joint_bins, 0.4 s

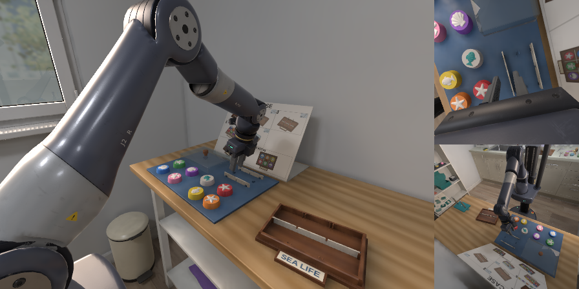R joints -11 50 65 21 60 90, 617 177 77, 6 32 -94, 100 2 7, 30. Torso joints 499. Base. Camera 142 -275 388, 61 72 -33, 75 -66 -3

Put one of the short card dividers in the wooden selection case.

123 133 126 128 122 133 70 128 128 128 128
